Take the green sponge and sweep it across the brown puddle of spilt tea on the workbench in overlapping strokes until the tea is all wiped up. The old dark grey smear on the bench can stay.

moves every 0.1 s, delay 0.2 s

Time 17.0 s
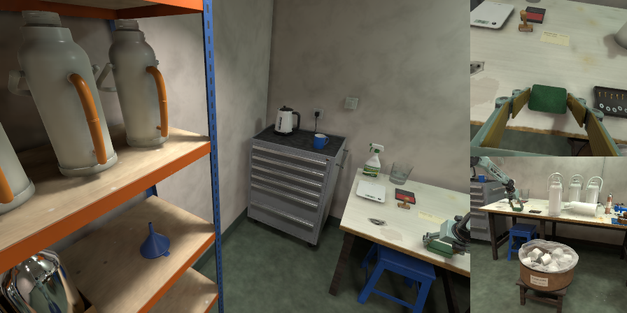C527 R755724451529584546584500446108e660602332

hold
hold
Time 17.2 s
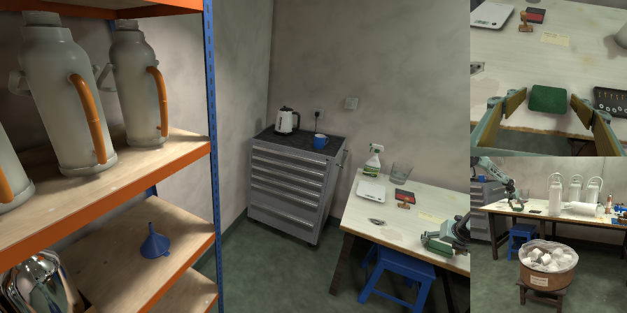C527 R755724451529584546584500446123e660602333

R500499499
R498491496499500500500
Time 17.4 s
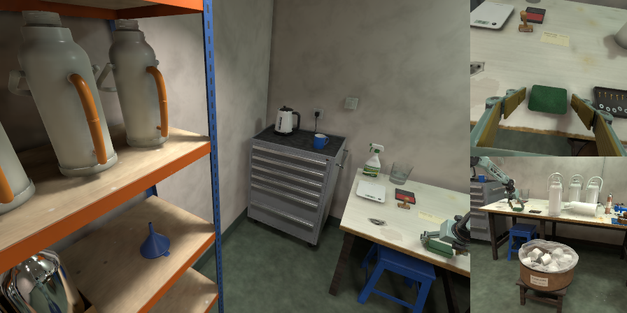C527 R755724451529584546584500446123e660602333

R496481494498500501500
R493472490497500502500
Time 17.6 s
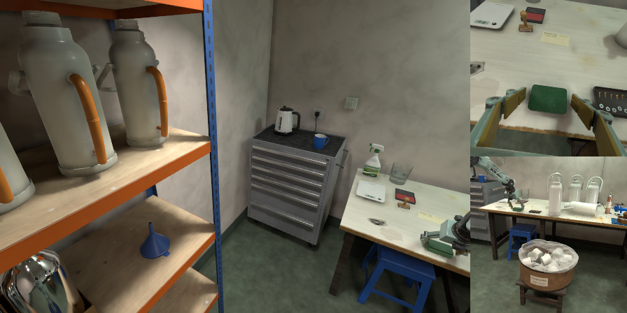C527 R755724451529584546584500446123e660602332

R492469487496500503500
R489463482496500503500
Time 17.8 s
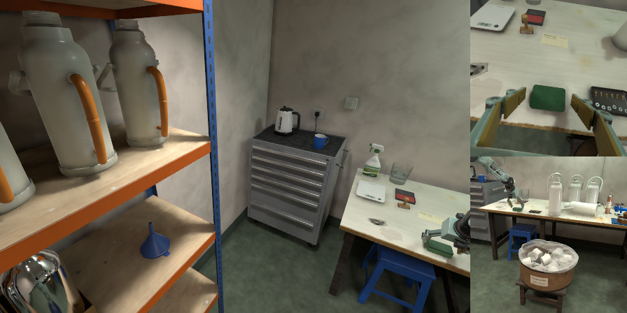C527 R754718450529584545584500446123e659596332

R486460479495500504500
R485460478494500504500
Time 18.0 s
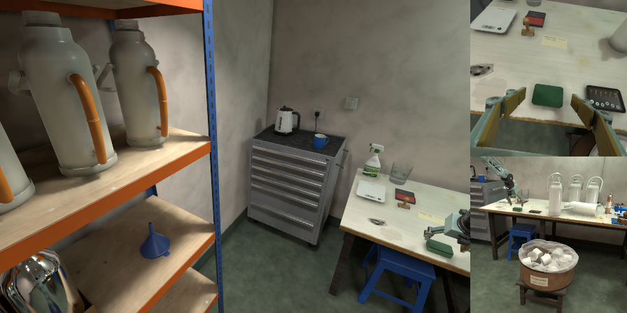C527 R752711446528586544584500446123e659587332

R487464480493500504500
R490472484494500504500
